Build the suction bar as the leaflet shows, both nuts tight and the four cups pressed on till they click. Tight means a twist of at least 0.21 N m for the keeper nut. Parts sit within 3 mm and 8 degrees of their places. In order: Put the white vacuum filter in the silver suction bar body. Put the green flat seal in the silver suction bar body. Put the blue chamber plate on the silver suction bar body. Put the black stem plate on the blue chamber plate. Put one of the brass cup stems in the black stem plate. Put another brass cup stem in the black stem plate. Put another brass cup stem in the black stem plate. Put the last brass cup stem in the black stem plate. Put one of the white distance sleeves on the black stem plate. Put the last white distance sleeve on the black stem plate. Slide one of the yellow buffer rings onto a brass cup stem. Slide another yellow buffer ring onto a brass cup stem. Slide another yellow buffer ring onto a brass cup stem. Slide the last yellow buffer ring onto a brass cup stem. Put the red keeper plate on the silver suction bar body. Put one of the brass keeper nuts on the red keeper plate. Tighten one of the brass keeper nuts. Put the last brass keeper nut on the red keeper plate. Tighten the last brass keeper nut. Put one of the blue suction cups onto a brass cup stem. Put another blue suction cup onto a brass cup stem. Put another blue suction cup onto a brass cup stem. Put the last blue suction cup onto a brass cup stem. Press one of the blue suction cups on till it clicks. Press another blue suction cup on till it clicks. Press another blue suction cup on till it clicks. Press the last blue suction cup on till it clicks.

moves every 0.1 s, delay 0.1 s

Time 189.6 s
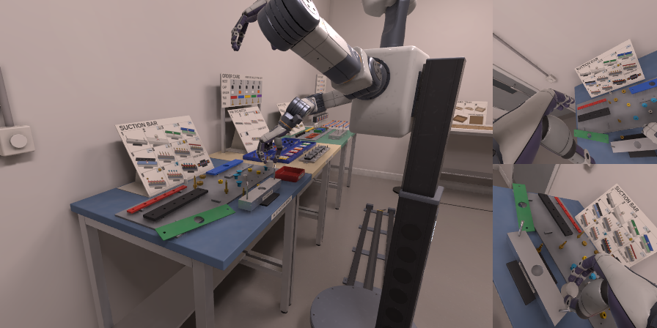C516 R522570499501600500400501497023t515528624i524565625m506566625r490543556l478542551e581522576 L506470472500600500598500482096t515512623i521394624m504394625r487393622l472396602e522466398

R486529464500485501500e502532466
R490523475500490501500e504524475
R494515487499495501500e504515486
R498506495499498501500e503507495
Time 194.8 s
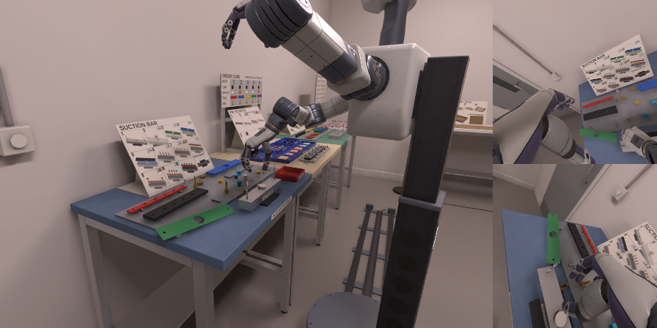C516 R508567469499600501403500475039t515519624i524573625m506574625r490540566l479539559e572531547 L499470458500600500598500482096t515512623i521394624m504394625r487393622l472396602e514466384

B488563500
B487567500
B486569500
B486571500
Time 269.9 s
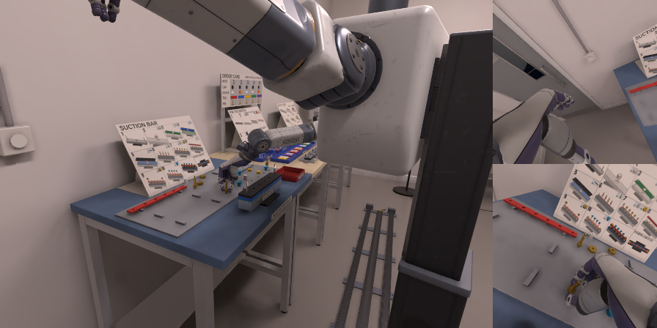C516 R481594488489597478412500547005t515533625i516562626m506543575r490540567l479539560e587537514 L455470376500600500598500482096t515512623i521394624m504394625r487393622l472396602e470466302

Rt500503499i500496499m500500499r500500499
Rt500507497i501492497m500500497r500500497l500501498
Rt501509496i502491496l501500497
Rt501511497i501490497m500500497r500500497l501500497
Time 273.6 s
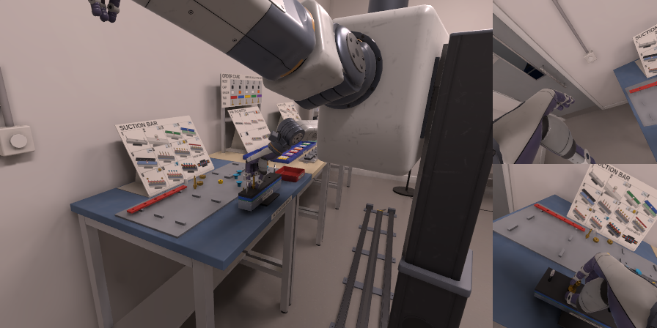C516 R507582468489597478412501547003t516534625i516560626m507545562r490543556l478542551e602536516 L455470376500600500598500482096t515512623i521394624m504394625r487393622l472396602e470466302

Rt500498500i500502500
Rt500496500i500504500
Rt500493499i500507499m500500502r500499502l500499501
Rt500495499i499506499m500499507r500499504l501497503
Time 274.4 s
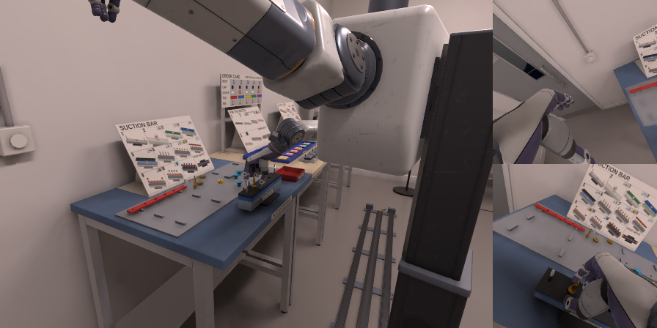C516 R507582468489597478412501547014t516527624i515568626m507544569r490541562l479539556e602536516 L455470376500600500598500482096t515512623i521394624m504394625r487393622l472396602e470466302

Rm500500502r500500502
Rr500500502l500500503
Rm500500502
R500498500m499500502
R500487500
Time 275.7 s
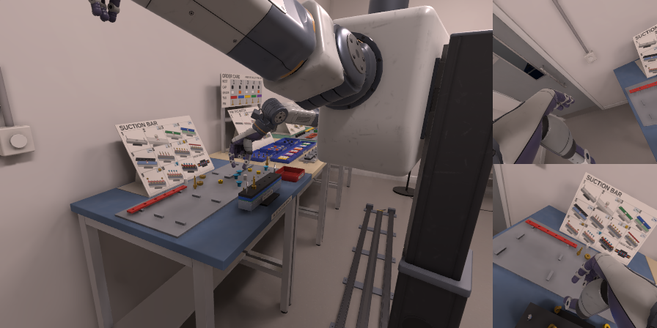C516 R491567476490597478412501547015t515526625i515568625m507544574r490540566l478539559e589529519 L455469376500600500598500482096t515512623i521394624m504394625r487393622l472396602e470466302

R450513529e468501492
R450514529e467500491
R450513528
R450514528
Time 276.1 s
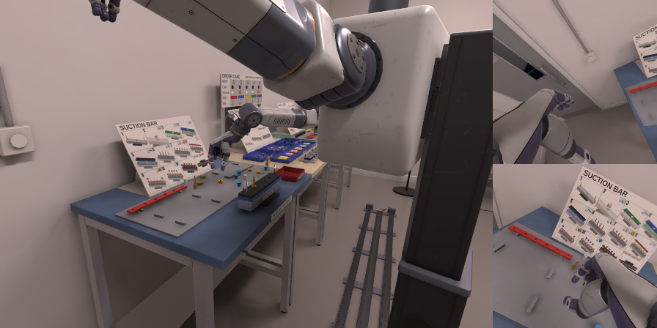C516 R471572487490597478412501547015t515526625i515568625m507544574r490540566l478539559e576529516 L455469376500600500598500482096t515512623i521394624m504394625r487393622l472396602e470466302

R453513527
R463515521
R474514515
R487510508
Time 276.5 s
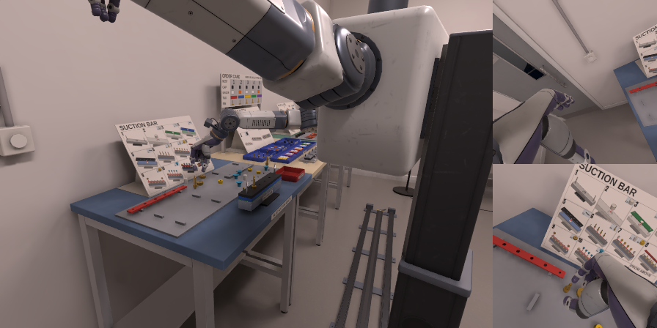C516 R452577497490597478412502547015t515526625i515568625m507544574r490540566l478539559e562529509 L455470376500600500598500482096t515512623i521394624m504394625r487393622l472396602e470466302

R496504503
R500502501500500501500
R501501500500500501500
hold
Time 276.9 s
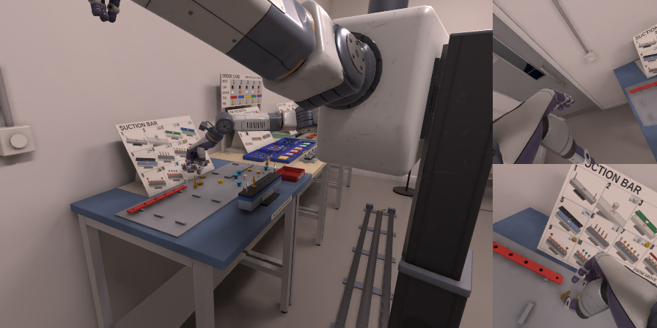C516 R449579499489597478412501547015t515526625i515568625m507544574r490540566l478539559e559529507 L455469376500600500598500482096t515512623i521394624m504394625r487393622l472396602e470466302

R500500500
R500505500
R500512501
R500518500
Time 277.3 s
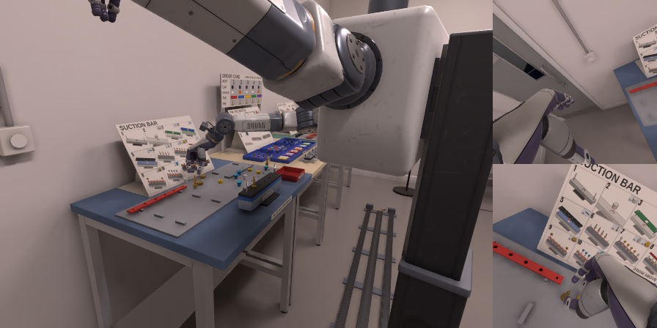C516 R449580499489597478412500547015t515526625i515568625m507544574r490540566l478539559e559530507 L455470376500600500598500482096t515512623i521394624m504394625r487393622l472396602e470466302

R500519500e500505497
R500518500e500504497
R500517501
R500517499
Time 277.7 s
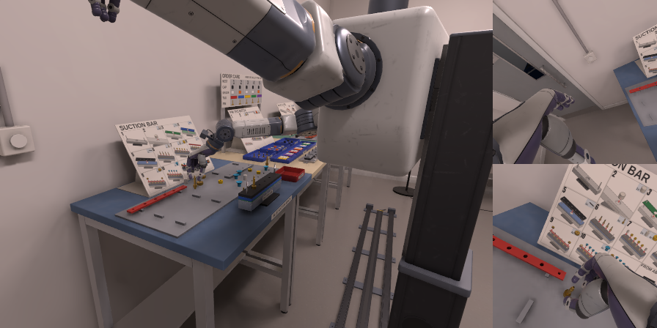C516 R449587499489597478412500547015t515526625i515568625m507544574r490540566l478539559e559532506 L455470376500600500598500482096t515512623i521394624m504394625r487393622l472396602e470466302

R500516499
R500513500
hold
hold
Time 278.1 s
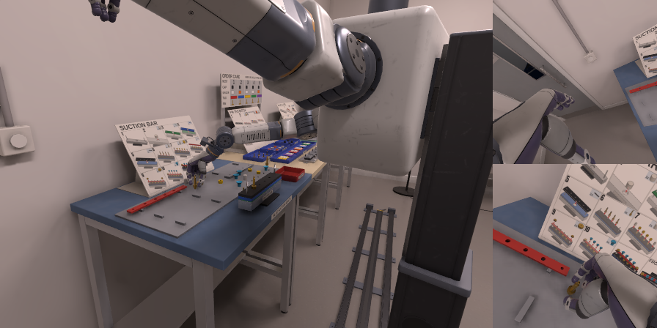C516 R449593499489597478412501547015t515526625i515568625m507544574r490540566l478539559e558534504 L455470376500600500598500482096t515512623i521394624m504394625r487393622l472396602e470466302

hold
Rt500506500i500495500
hold
Rt500506500i500495500
Rt499505500i500495500
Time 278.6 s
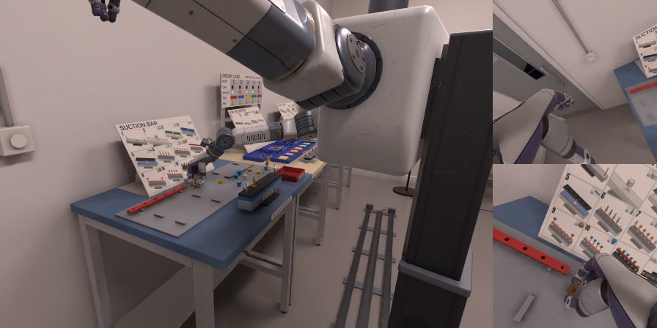C516 R449594499489597478412500547009t515530625i515565626m507544574r490540566l478539559e558535504 L455470376500600500598500482096t515512623i521394624m504394625r487393622l472396602e470466302

Rt499505500i500495500
Rt500505500i501494500
Rt501504499i501496499r500500499
Rt501508497i501492497m500500498r500500497l501500498
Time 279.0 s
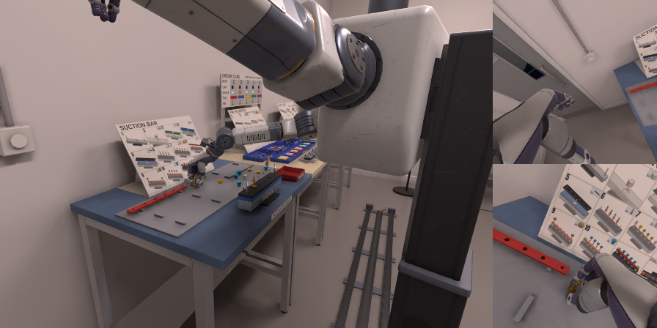C516 R449594499489597478412500547004t515533625i515561626m507544574r490540566l478539559e558535504 L455470376500600500598500482096t515512623i521394624m504394625r487393622l472396602e470466302

Rt501510496i501491496m500500497
Rt501511497i502490497m500500497r500500497l501501497
Ri502490497m500500497r500500497
Rm500500497r500500497l501500498
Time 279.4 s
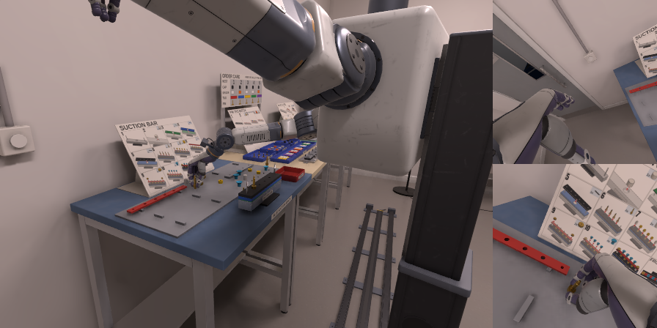C516 R449594499489597478412500547003t515534624i516560625m507544571r490540563l479540557e558535504 L455470376500600500598500482096t515512623i521394624m504394625r487393622l472396602e470466302

Ri501490497m500500497r500500497l500500498
hold
Rm500500497r500501497l500500498
R500498500
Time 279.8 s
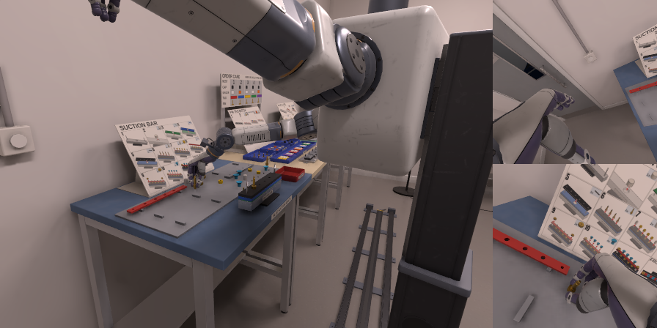C516 R449594499489597478412500547003t515535625i516561626m507544568r490540560l479540554e558535504 L455470376500600500598500482096t515512623i521394624m504394625r487393622l472396602e470466302

R503490499m500500497r500501497l500501498
R508482497
R523481492m500500497r500501498l500501498
R537485486
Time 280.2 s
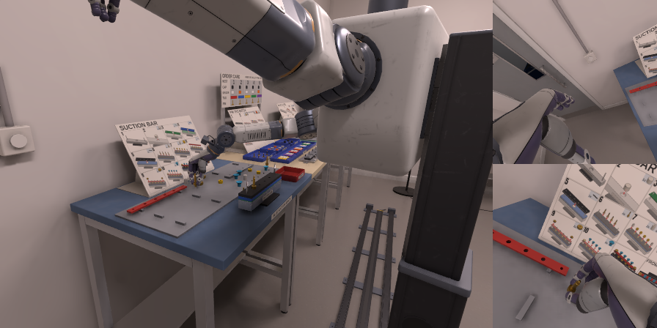C516 R450590499489597478412500547003t515535625i516561626m507544565r490541557l478541552e560534505 L455470376500600500598500482096t515512623i521394624m504394625r487393622l472396602e470466302

R547489484e543501520
R550489482m500501499r499501499l500501500e543499518
R550490482e543499515
R549489481e542499511
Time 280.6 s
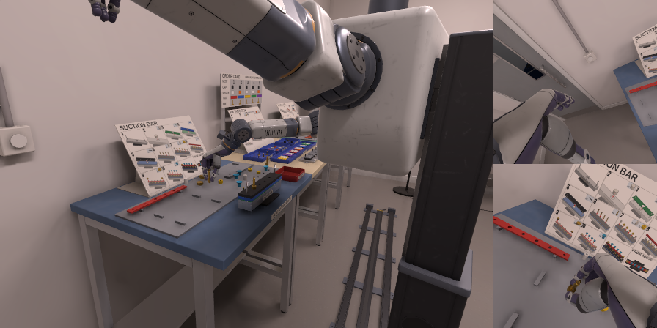C516 R467585493488597479412500548003t515535625i516561626m507544563r490542556l478541551e576534513 L455470376500600500598500482096t515512623i521394624m504394625r487393622l472396602e470466302

R550490481e541497510
R550489481
R551490482
R550489482
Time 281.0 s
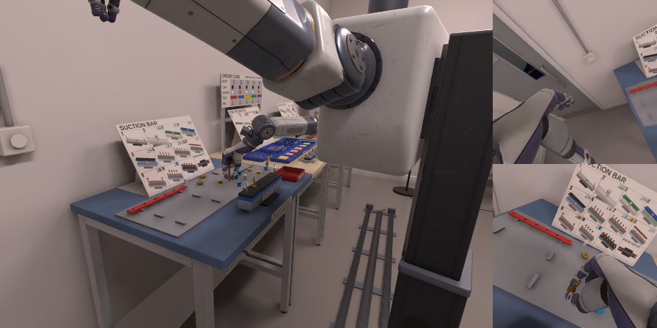C516 R487580486488597479412500548003t515535625i516561626m507545562r490543556l478542551e592533518 L455470376500600500598500482096t515512623i521394624m504394625r487393622l472396602e470466302

R549490482
R546492483
R535500487
R522507492e516496499
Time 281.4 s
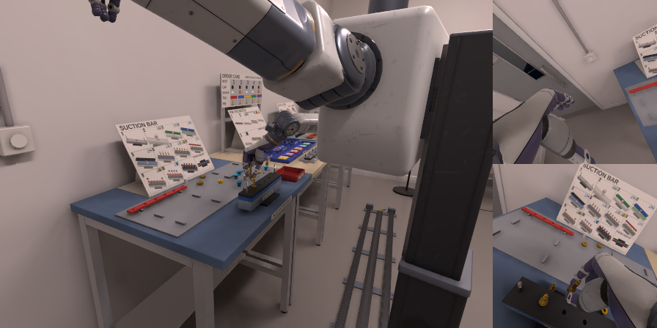C516 R507576480488597478412500547003t515535625i516561626m507545562r490543556l478542551e608531519 L455470376500600500598500482096t515512623i521394624m504394625r487393622l472396602e470466302

R510508496
R503504499
hold
hold
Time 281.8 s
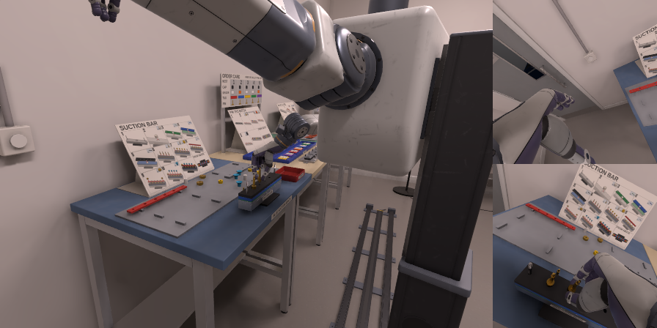C516 R513578478488597478412500547003t515535625i516561626m507545562r490543556l478542551e613530519 L455470376500600500598500482096t515512623i521394624m504394625r487393622l472396602e470466302

hold
R500503500
R499505501501500499500
R499507501
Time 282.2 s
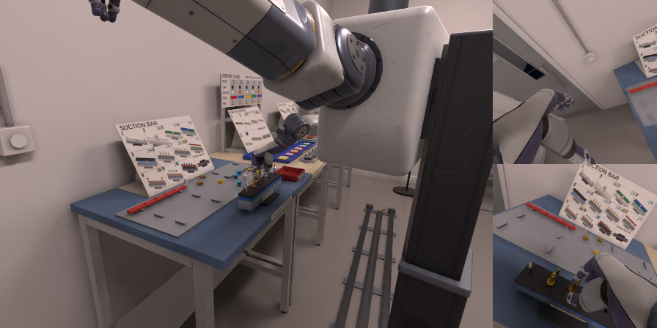C516 R513579478489597478412500547003t515535625i516561626m507545562r490543556l478542551e613530519 L455469376500600500598500482096t515512623i521394624m504394625r487393622l472396602e470466302

R500506500
R500506500
R500505500
hold
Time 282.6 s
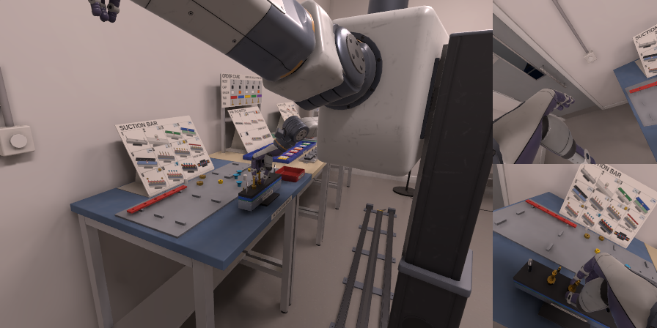C516 R513581478489597479412501547003t515535625i516561626m507545562r490543556l478542551e612531518 L455470376500600500598500482096t515512623i521394624m504394625r487393622l472396602e470466302

R500502500
hold
hold
hold
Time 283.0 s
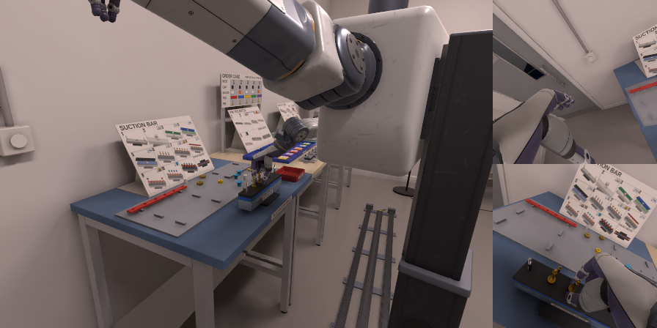C516 R513582478489597479412501547003t515535625i516561626m507545562r490543556l478542551e612532518 L455469376500600500598500482096t515512623i521394624m504394625r487393622l472396602e470466302

Rt501505499i501495499
Rt500499500i500499500
Rt500498500i500502500
Rt500496500i500504500
Rt500492499i500507499m500500502r500499502l500499501
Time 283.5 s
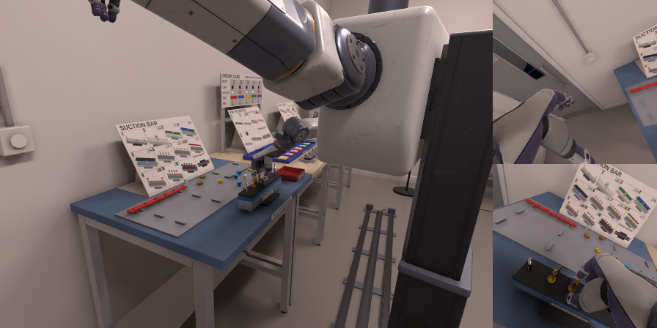C516 R513582478489597479412501547005t515533625i516562626m507545562r490543556l478542551e612532518 L455470376500600500598500482096t515512623i521394624m504394625r487393622l472396602e470466302

Rt500492499i499505499m500499507r500498506l501498505
Ri499502500m500498508r500499504l500499503
Rt500499500m499499508r500499503l501498505
Ri500499500m499500502r500499505l501499504
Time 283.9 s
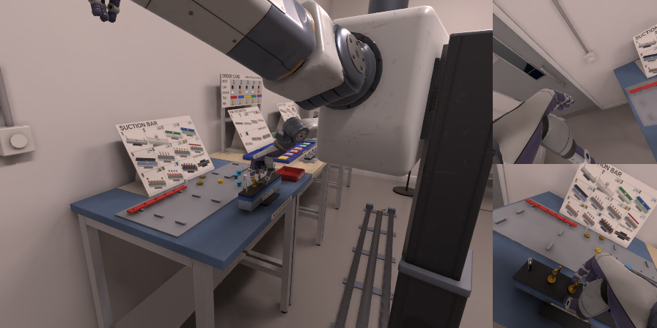C516 R513582478489597479412501547015t515526624i515568625m507544568r490541560l478540555e612532518 L455470376500600500598500482096t515512623i521394624m504394625r487393622l472396602e470466302

Ri500499500m500500502
Rm500500502r500500504
Rt500501500l500500501
Rm500500502l500500501
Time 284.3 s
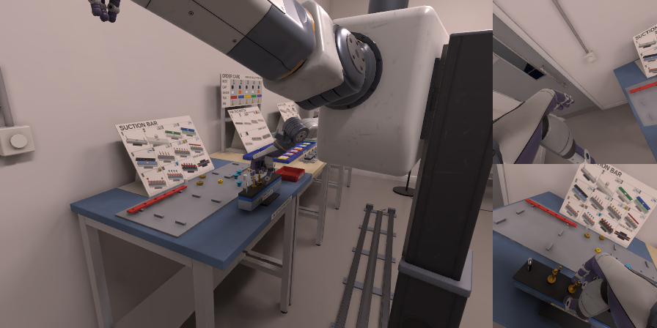C516 R513582478489597479412501547014t515526624i515567626m506543572r490540565l479539559e612532518 L455470376500600500598500482096t515512623i521394624m504394625r487393622l472396602e470466302

R500498500
R500488500
R500477500
R499466500
R497463499500499500500t500498500i500501500
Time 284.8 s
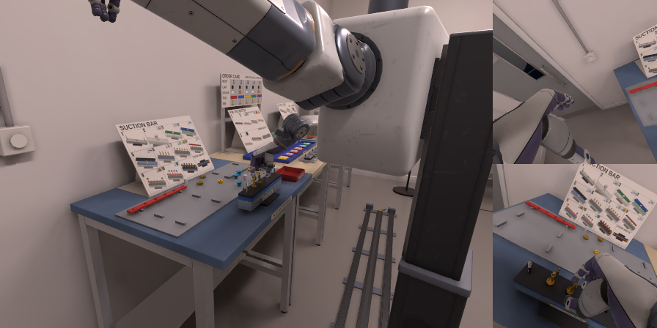C516 R513577478489597479412500547013t515527624i515567626m506543574r490540566l478539559e612530519 L455470376500600500598500482096t515512623i521394624m504394625r487393622l472396602e470466302

R494470499500496501500
R492484498500491500500
R493493499500486500500
R494497499500482500500e499488505
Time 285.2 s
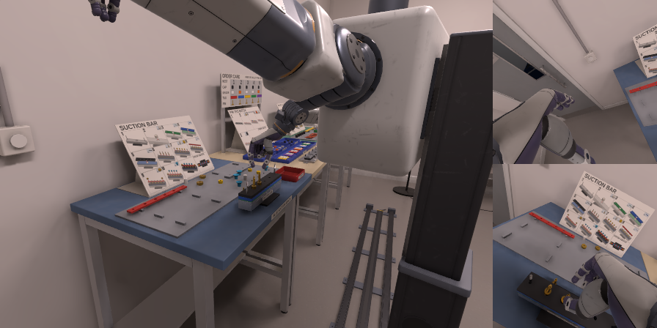C516 R511566477490597479409500542015t515525624i515568626m506543574r490540566l478539559e610526521 L455470376500600500598500482096t515512623i521394624m504394625r487393622l472396602e470466302

R495499500499481500500e500487505
R494500499499481500500
R494501499500481500500
R493501499500481500500
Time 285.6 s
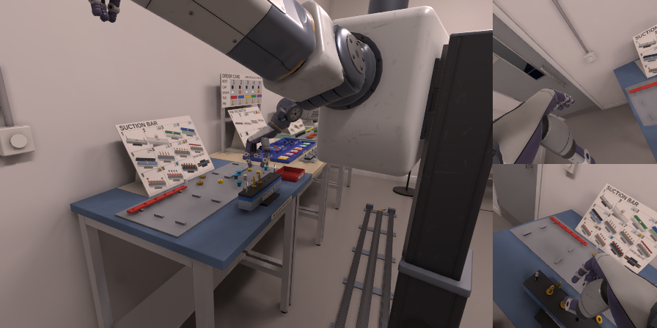C516 R509565477496597476402501518016t515525624i515568626m506543574r490540566l478539559e609522523 L455469376500600500598500482096t515512623i521394624m504394625r487393622l472396602e470466302

R493501499499481500500
R493502498499481500500
R492503498500480500500
R492503498500481501500
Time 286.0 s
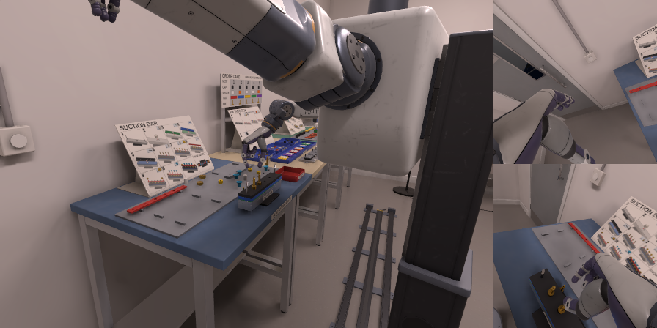C516 R506566476503597476400501491016t515525624i515568626m506543574r490540566l478539559e605520524 L455470376500600500598500482096t515512623i521394624m504394625r487393622l472396602e470466302

R492503498500481501500
R493503498500481500500
R493504498500481500500
R494505498499481500500
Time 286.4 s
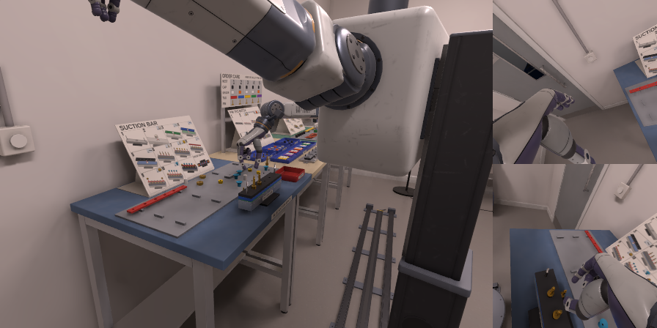C516 R503567475509597477406500465016t515525624i515568626m506543574r490540566l478539559e599521523 L455469376500600500598500482096t515512623i521394624m504394625r487393622l472396602e470466302

R494505499500481500500
R494504499500481500500
R494505499500480500500e478501497
R495506498500481500500
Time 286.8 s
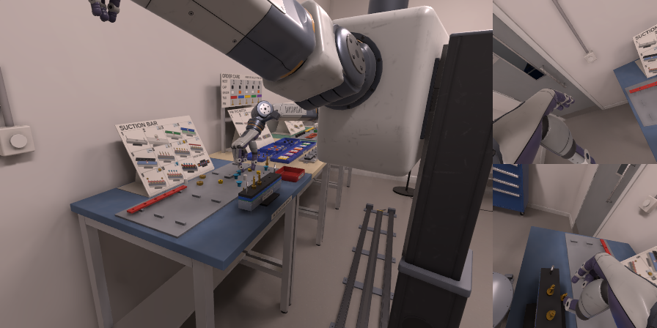C516 R501569475514597480419500441016t515525624i515568626m506543574r490540566l478539559e591523522 L455469376500600500598500482096t515512623i521394624m504394625r487393622l472396602e470466302

R493513498500485500500
R492521497500490500500
R494527498
R497526500
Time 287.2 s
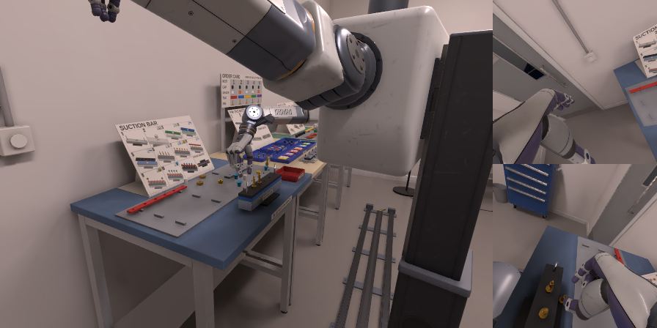C516 R499574474519597483433500425016t515525624i515568626m506543574r490540566l478539559e583525520 L455470376500600500598500482096t515512623i521394624m504394625r487393622l472396602e470466302

R500518500500500500500
hold
R500501500
hold
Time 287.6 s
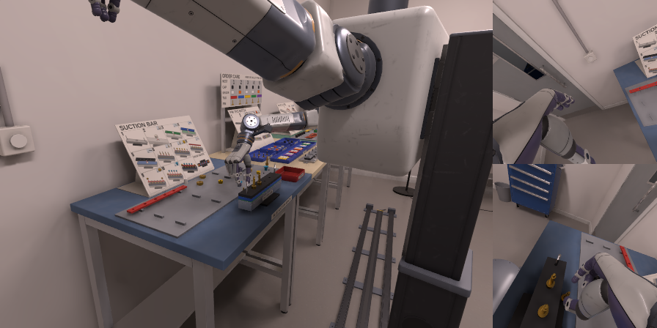C516 R498581474519597483435500424016t515525624i515568626m506543574r490540566l478539559e582528518 L455469376500600500598500482096t515512623i521394624m504394625r487393622l472396602e470466302

hold
R500510500
R500520500501500500500
R501525499
R500523500
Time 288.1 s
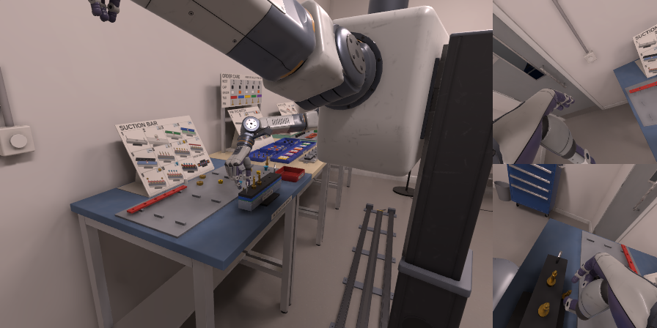C516 R498585474519597484434500425016t515525624i515568626m506543574r490540566l478539559e582530517 L455470376500600500598500482096t515512623i521394624m504394625r487393622l472396602e470466302

R500522500
R500520500e498506496
R500513500e499502498
hold
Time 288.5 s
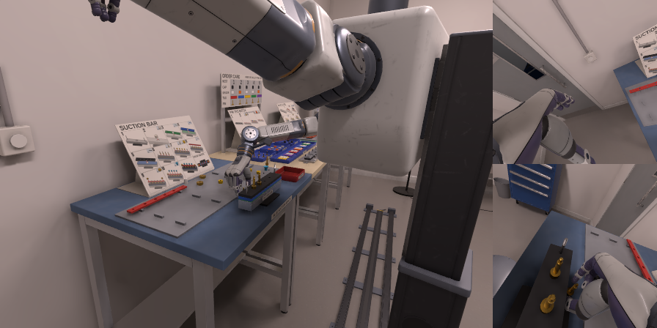C516 R498594474519597484434500424016t515525624i515568626m506543574r490540566l478539559e581534515 L455469376500600500598500482096t515512623i521394624m504394625r487393622l472396602e470466302

R500501500
Rt500505500i500494500
hold
Ri500494500
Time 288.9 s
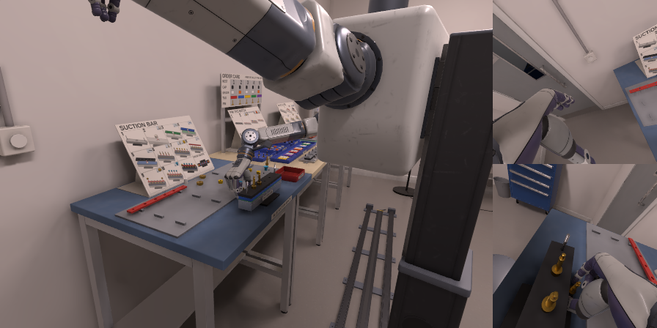C516 R498596474519597484434500424012t515527624i515566626m506543574r490540566l478539559e581534515 L455470376500600500598500482096t515512623i521394624m504394625r487393622l472396602e470466302

Rt500504500i501493500
Ri501494500
Rt500503500i501493499
Rt500501500i500496499
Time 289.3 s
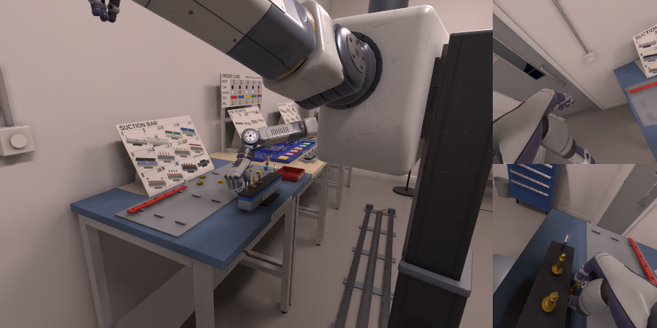C516 R498595474519597484434500424005t515531624i516559626m506543574r490540566l478539559e581534515 L455470376500600500598500482096t515512623i521394624m504394625r487393622l472396602e470466302

Rt500505499i501493498m500500499r500500499l500500499
Rt500509497i501490496m500500497r500500497l501500497
hold
Rt501510497i501490497m500500497r500500497
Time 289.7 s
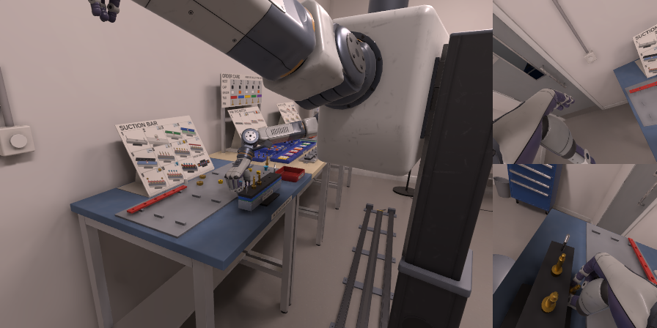C516 R498595473519597484434500424004t515532624i516558626m507543572r490540564l479539558e581534515 L455470376500600500598500482096t515512623i521394624m504394625r487393622l472396602e470466302

Rm500500497r500500497l501500498
Rm500500497l501500498
Ri502489497m500500497r500500497l500500498
R500494501m500500497r500501497l500500498
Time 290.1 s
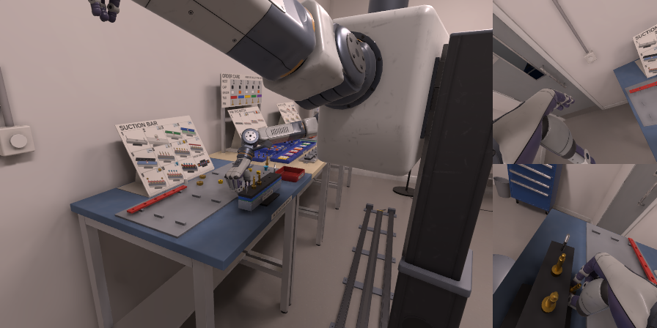C516 R498595473519597484434500424003t515532624i516558626m507543569r490540561l479539555e581534515 L455470376500600500598500482096t515512623i521394624m504394625r487393622l472396602e470466302

R500484501
R500471501t502509498m500500497r500501498l500501498
R501459500
R504453502500501500500
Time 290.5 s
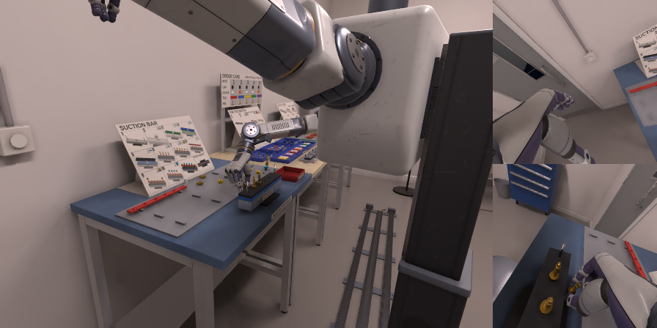C516 R498588474519597484434500424004t515532624i516557626m507543565r490541558l479540553e582531516 L455470376500600500598500482096t515512623i521394624m504394625r487393622l472396602e470466302

R511454507500504500500t501509498m500501498r500501499l500501499
R520460514499508500500e528478514
R530469521499513499500
R536479524500516499500i501491497m500501499r500501499l500501499
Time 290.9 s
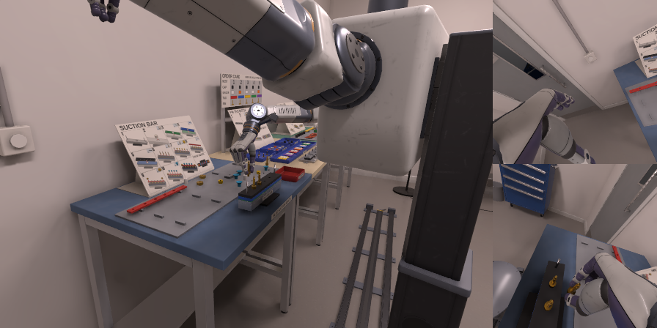C516 R503570478517597483429500430004t515531624i516557626m507544563r490542557l478541552e588523521 L455470375500600500598500482096t515512623i521394624m504394625r487393622l472396602e470466302

R535487523500517500500
R529501519500514500500
R519519512500508500500
R509530507
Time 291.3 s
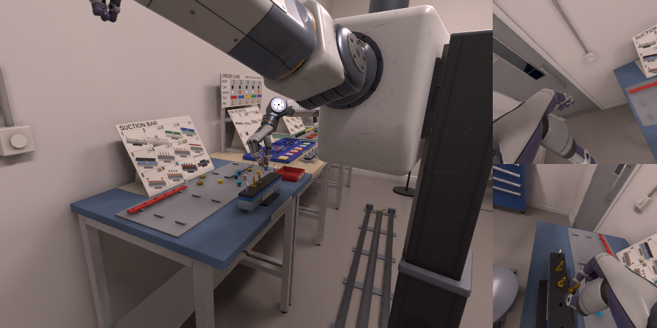C516 R516567486513597480416500446005t515531624i516557626m507545562r490542556l478542551e608518524 L455469376500600500598500482096t515512623i521394624m504394625r487393622l472396602e470466302

R503531503
R500522501
R500511500
hold
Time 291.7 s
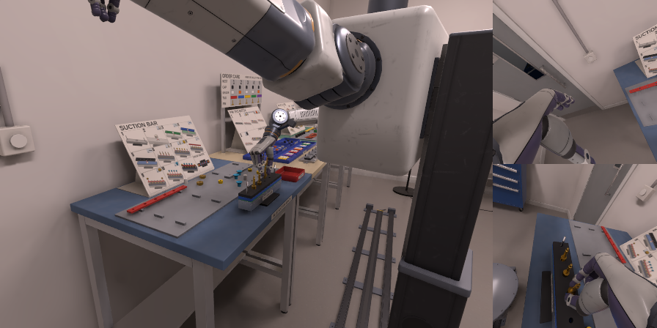C516 R517578488513597479415500447005t515531624i516557626m507545562r490542556l478542551e611521523 L455470376500600500598500482096t515512623i521394624m504394625r487393622l472396602e470466302

R500500499500500500500
hold
hold
hold
R499501499501500498500
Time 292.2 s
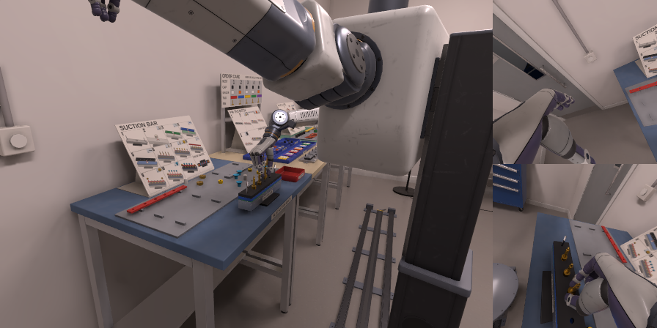C516 R517578487513597479415500447005t515531624i516557626m507545562r490542556l478542551e610521523 L455470376500600500598500482096t515512623i521394624m504394625r487393622l472396602e470466302

R498503499503500497500
R498506499
R500507500
R501507500
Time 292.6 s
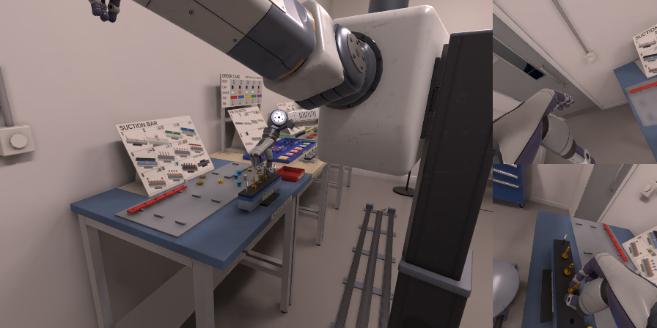C516 R517579487516597482415504447005t515531624i516557626m507545562r490542556l478542551e608522523 L455470376500600500598500482096t515512623i521394624m504394625r487393622l472396602e470466302

R501506500
R500504500
hold
hold
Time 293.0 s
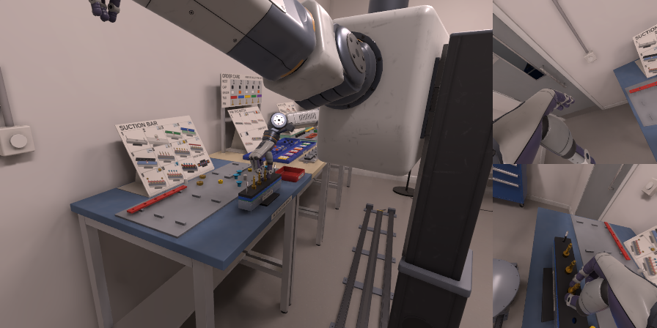C516 R517582487516597482415504447005t515531624i516557626m507545562r490542556l478542551e609523522 L455469376500600500598500482096t515512623i521394624m504394625r487393622l472396602e470466302

hold
Rt501505499i501495499
Rt500501500i500499500
Rt500498500i500502500
